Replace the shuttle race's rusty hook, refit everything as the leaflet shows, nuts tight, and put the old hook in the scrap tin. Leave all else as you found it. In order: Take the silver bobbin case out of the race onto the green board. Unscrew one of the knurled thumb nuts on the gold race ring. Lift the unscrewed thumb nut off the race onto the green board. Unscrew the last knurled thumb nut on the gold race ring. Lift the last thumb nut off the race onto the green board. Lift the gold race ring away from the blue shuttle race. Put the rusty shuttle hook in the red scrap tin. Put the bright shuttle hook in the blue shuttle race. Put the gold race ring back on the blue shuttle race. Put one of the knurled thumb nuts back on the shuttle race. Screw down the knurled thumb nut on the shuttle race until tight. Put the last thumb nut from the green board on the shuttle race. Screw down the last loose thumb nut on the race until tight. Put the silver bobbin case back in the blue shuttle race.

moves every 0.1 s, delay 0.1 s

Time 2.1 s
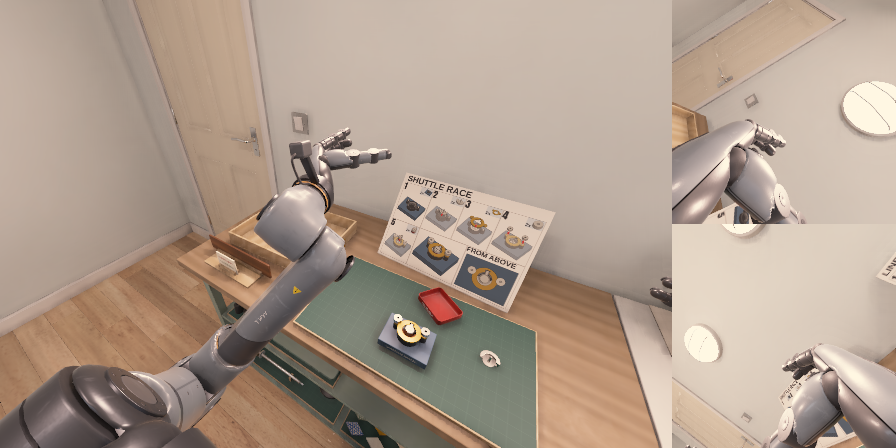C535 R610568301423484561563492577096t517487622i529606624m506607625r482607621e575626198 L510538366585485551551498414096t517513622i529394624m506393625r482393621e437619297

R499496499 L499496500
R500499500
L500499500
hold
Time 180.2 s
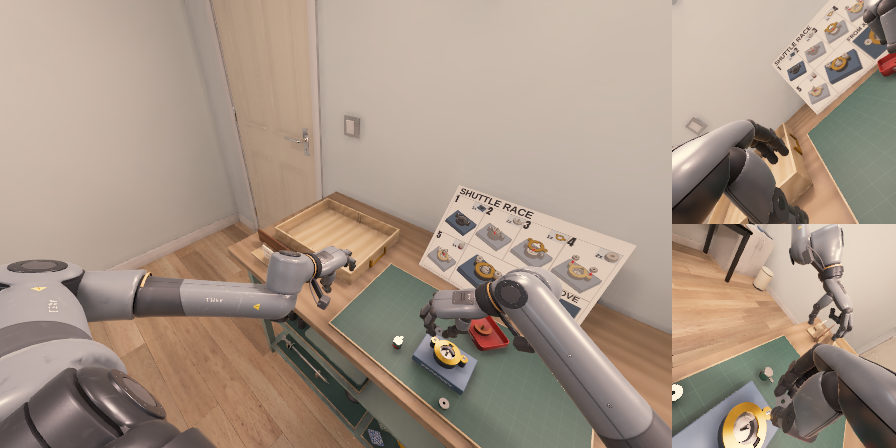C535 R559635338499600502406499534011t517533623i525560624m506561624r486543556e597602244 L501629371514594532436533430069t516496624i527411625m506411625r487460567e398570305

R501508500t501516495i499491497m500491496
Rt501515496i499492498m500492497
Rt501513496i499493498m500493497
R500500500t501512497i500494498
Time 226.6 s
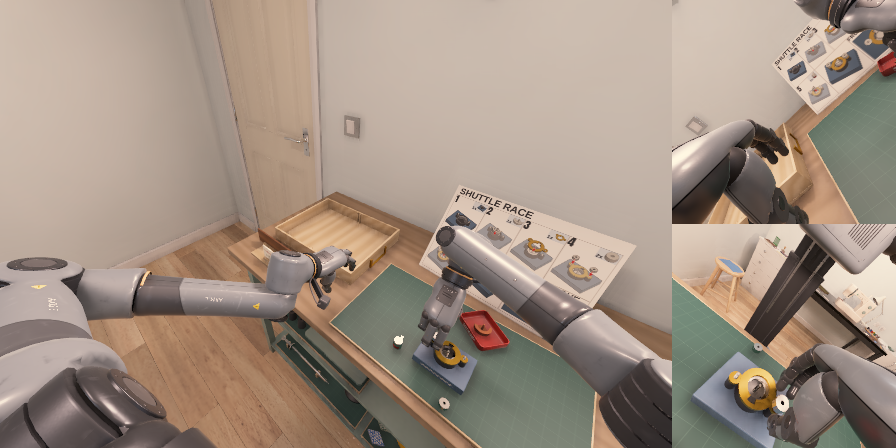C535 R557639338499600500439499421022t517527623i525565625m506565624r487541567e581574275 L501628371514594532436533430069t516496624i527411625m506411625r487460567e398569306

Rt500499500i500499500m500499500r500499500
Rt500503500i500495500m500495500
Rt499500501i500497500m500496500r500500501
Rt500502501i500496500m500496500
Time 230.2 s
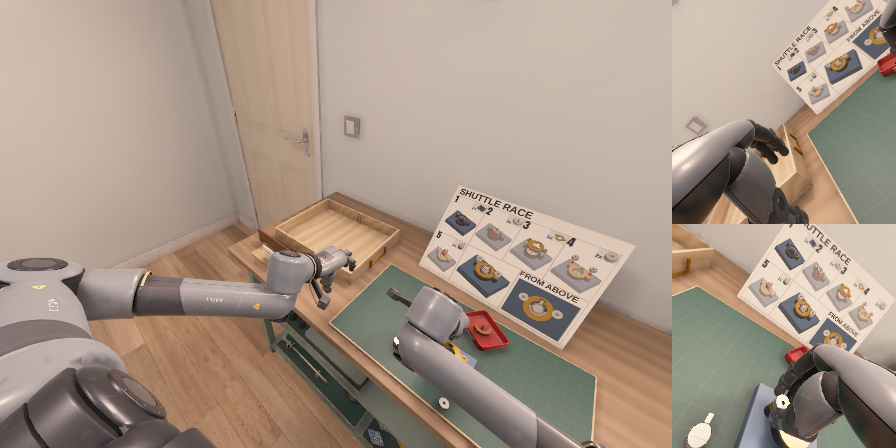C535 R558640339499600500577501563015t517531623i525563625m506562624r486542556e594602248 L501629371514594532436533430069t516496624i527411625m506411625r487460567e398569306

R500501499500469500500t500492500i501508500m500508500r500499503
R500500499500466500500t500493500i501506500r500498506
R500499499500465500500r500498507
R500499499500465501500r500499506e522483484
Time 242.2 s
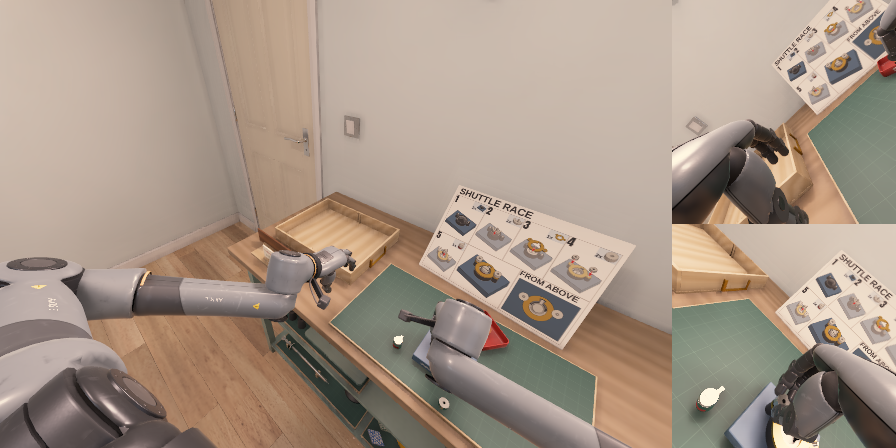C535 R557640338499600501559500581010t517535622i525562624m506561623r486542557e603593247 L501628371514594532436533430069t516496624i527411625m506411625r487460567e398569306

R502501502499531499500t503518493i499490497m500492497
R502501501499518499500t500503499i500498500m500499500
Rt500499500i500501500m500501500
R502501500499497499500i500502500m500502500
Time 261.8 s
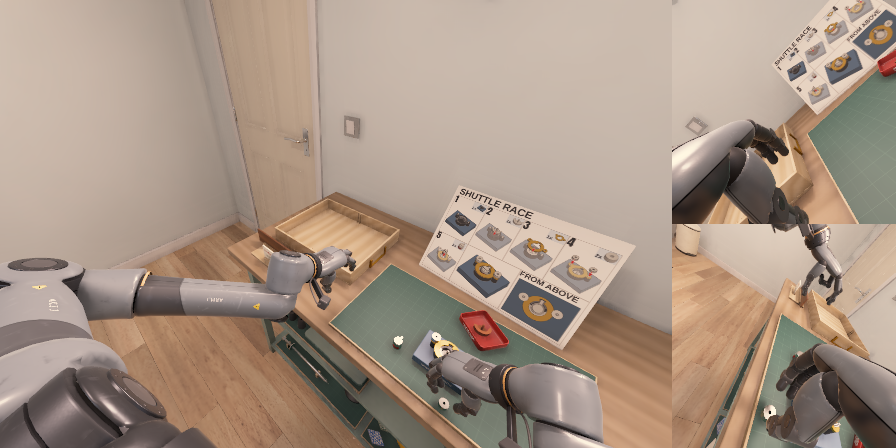C535 R555644309499600500438499578031t517523624i526570624m506570625r487540567e623555229 L501629371514594532436533430069t516496624i527411625m506411625r487460567e398569306

hold
hold
Re501506495
Re502518489
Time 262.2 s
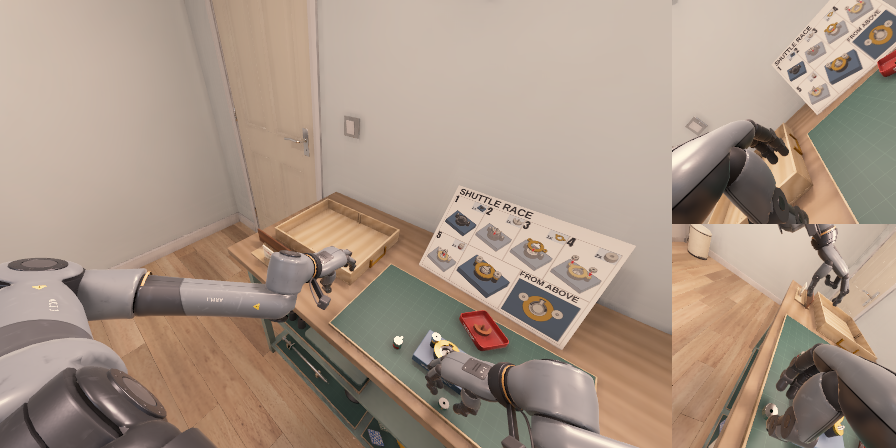C535 R554644309500600500437500578031t517523624i526570624m506570625r487540567e623556229 L501629371514594532436533430069t516496624i527411625m506411625r487460567e398569306

Re502525485
Re500529485
Re498531485
R499501500e497533483
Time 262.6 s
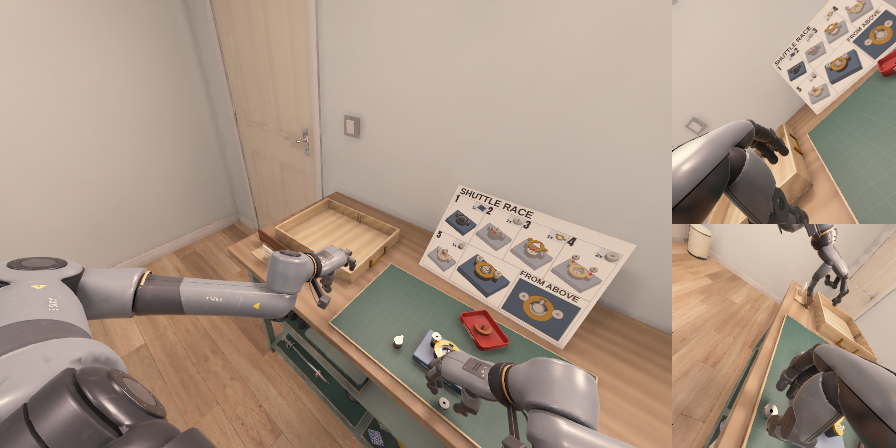C535 R555644309500600500437500578031t517523624i526570624m506570625r487540567e623568222 L501628371514594532436533430069t516496624i527411625m506411625r487460567e398569306

R499501500e494535484
Re492536484
R499500500e489537485
R499500500501499500500e485538486
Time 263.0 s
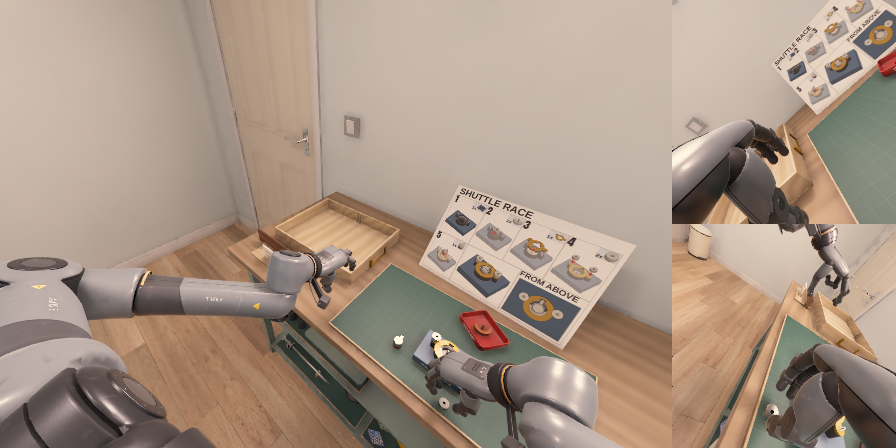C535 R555644308499600499438500578031t517523624i526570624m506570625r487540567e620583216 L501628371514594532436533430069t516496624i527411625m506411625r487460567e398569306

R499500500e481540486
Re478541487
R499500501500500499500e474541489
Re469541491
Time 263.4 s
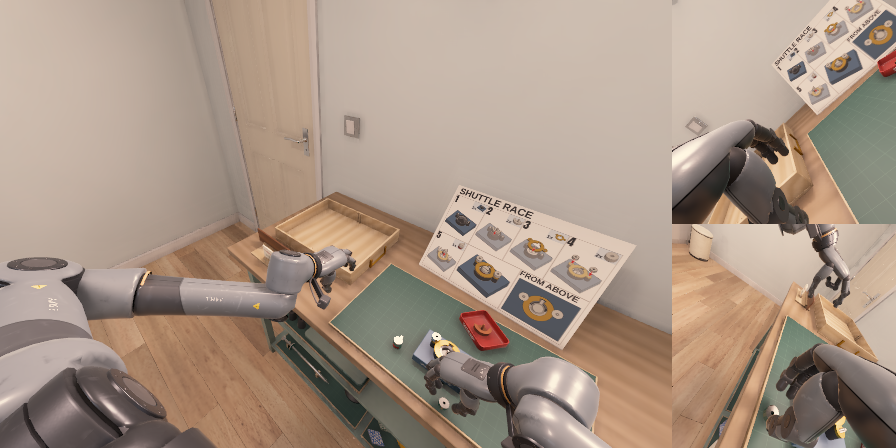C535 R555644308499600500437499578031t517523624i526570624m506570625r487540567e611600210 L501628371514594532436533430069t516496624i527411625m506411625r487460567e398569306

Re464540492
R498500500e460539494
Re457536497
Re465525499
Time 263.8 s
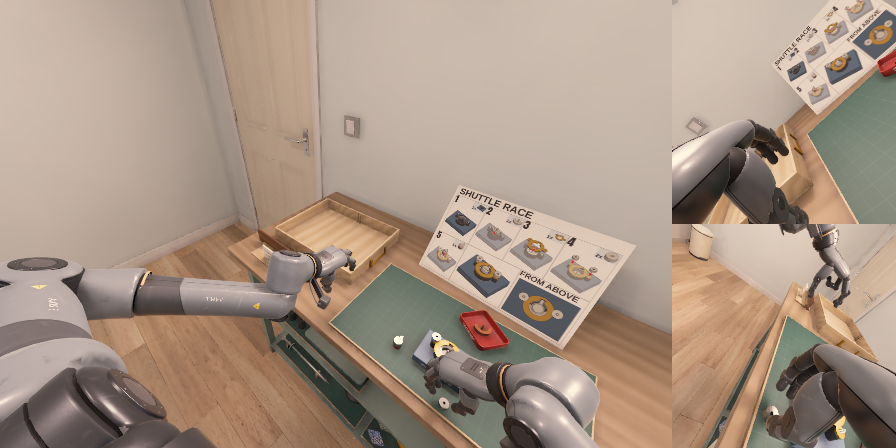C535 R554644308499600500437500578031t517523624i526570624m506570625r487540567e594617207 L501628371514594532436533430069t516496624i527411625m506411625r487460567e398569306

hold
R500499501
hold
hold
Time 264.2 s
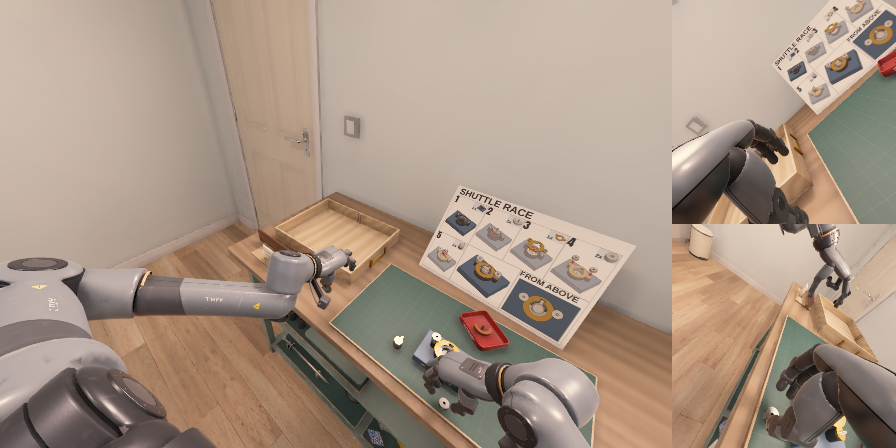C535 R555644309499600500437500578031t517523624i526570624m506570625r487540567e590619207 L501629371514594532436533430069t516496624i527411625m506411625r487460567e398569306

R502509497
R504517496500501499500
R504518497
R502515498t500503500i500499501m500497500
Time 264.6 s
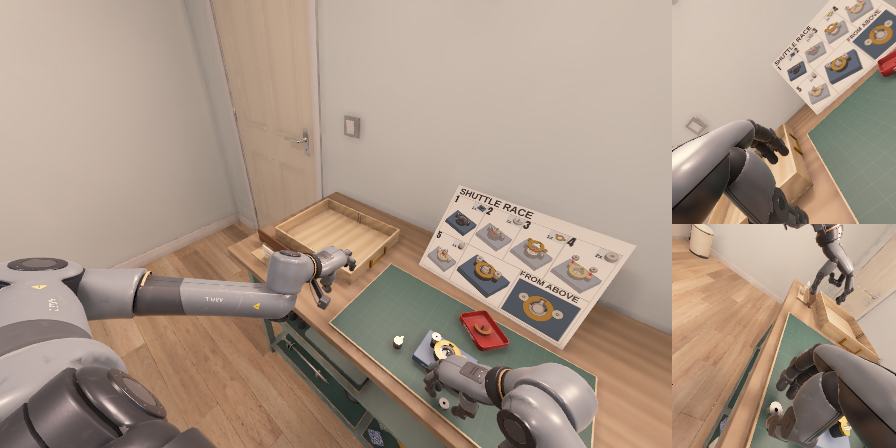C535 R556650308500600499438501579031t517523624i526570624m506570625r487540567e590619204 L501628371514594532436533430069t516496624i527411625m506411625r487460567e398569306

R500508499501499500500t500505500i499494501m500495500
R500503500t500505500i500496500m500495500
R500500500500499500500t500505500i499494500m500495500
Rt500504500i500495500m500496500
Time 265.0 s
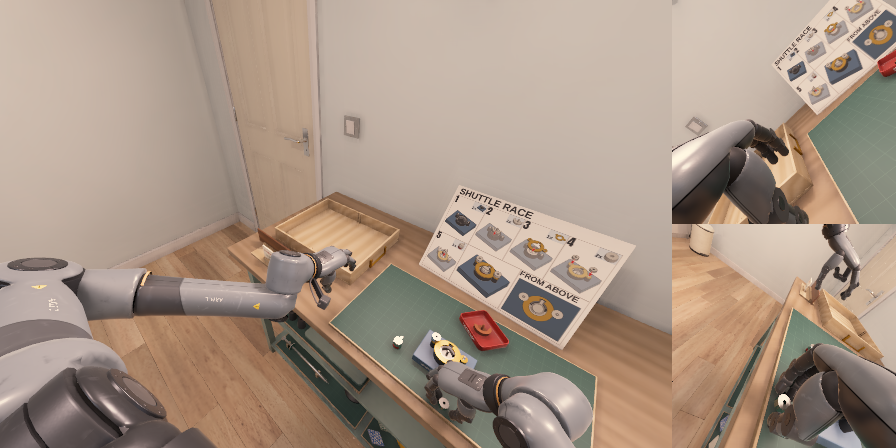C535 R556652307500600500437500578020t517528624i525565625m506564625r487540567e589620204 L501628371514594532436533430069t516496624i527411625m506411625r487460567e398569306

Rt500504500m500497500
Rt500509497i500495498m500495498r500500499
Rt501518494i499491497m500490496r500500497
Rt502520493i499490496m500489495
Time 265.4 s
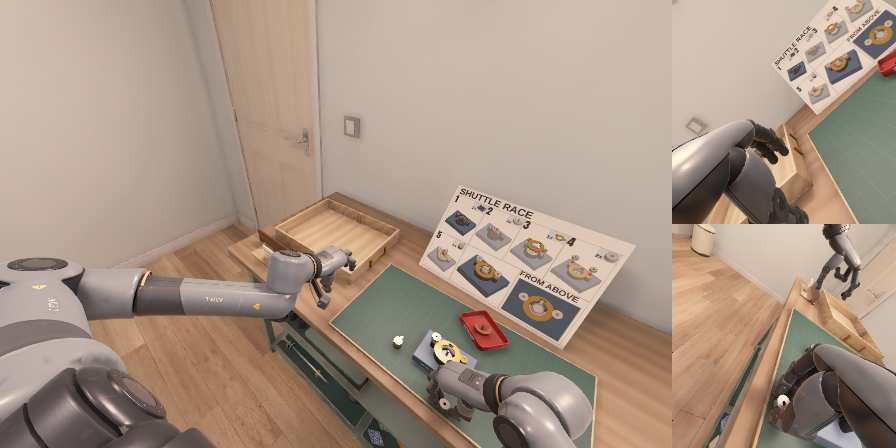C535 R556652307500600500437500578012t517533623i525561624m506562624r487540565e590619204 L501628371514594532436533430069t516496624i527411625m506411625r487460567e398569306

R500499500t502518494m500490496r500500497
R500496500t502517494i499492497r500500497
R500491500t502516495r500500497
R500484500501497500500t502515495i499494498m500492497r500500497
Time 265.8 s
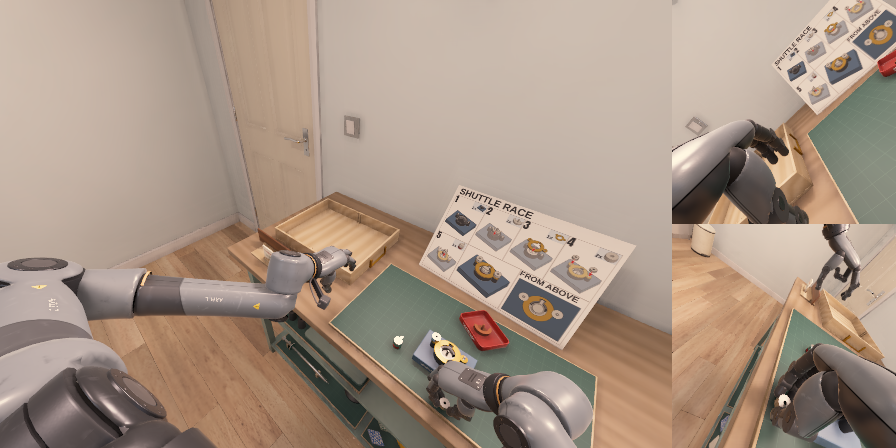C535 R556651307500600500437500578011t517533623i525560624m506561624r487540562e590619204 L501628371514594532436533430069t516496624i527411625m506411625r487460567e398569306

R500477500503493500500t502513496r500500497e506497505
R501469501504489499500t502512496i500495498m500493497e510495508
R503463502505487499500t501511497i500495499r500501498
R508465509507486498500t501510497m500494498
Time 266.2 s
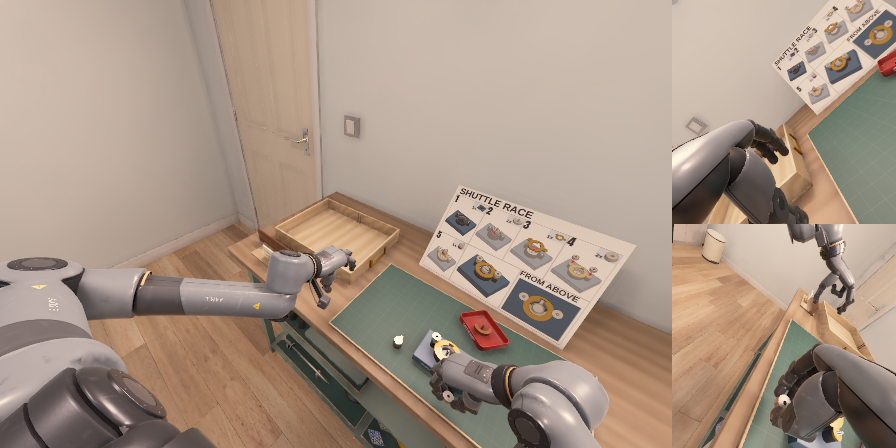C535 R556639308501600505428497569012t517533623i525560624m506561624r487540559e594617207 L501628371514594532436533430069t516496624i527411625m506411625r487460567e398569306

R515473518508485497500i500495499r500501499
R524486528506484497500r500501499
R529497535501484498500t500508498i500496499m500495498r500501499
R528506535495485500500t500507498i500497499m500496498r500501499
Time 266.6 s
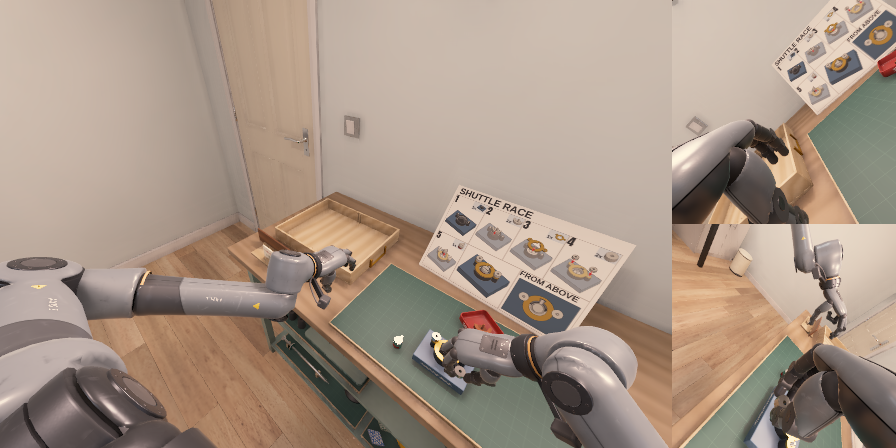C535 R564630317503599515414495551012t517533623i525561624m506561625r487542557e601610220 L501628371514594532436533430069t516496624i527411625m506411625r487460567e398569306

R522511529491487501500t500506499r500501499
R513514516490490500500t500505499i500498499
R504514505492494500500
R501510500496497500500m500497499r500500501
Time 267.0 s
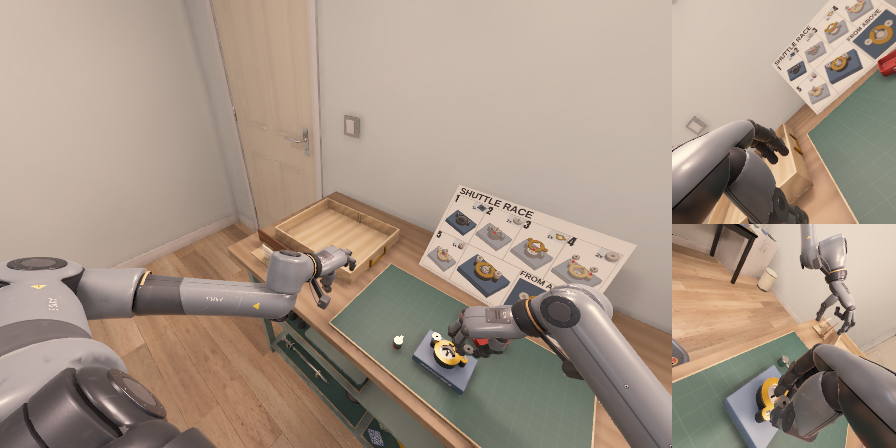C535 R571636326500600501406500534013t517532623i525560624m506561624r486543556e601604233 L501628371514594532436533430069t516496624i527411625m506411625r487460567e398569306

hold
hold
hold
R500502500
